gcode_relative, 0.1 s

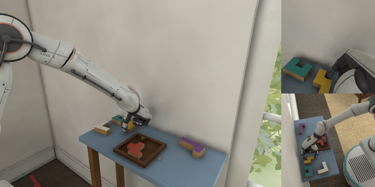R 680 -75 30, 9 40 -91, 98 -18 2, 41, tips 21 24 176, 21 111 178, 9 62 105, -14 57 93, -31 56 84. Camera -11 -526 485, 83 47 -32, 49 -87 -1

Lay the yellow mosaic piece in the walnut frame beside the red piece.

G91 G1 X-0.6 Y-0.1 Z-0.3 A0.0 B0.0 C0.0 S37.8
M100 (thumb) 0.0 2.2 0.0
M100 (index) 0.0 -1.9 0.0
M100 (middle) 0.0 -1.0 -1.5
M100 (ring) -1.0 0.1 -1.5
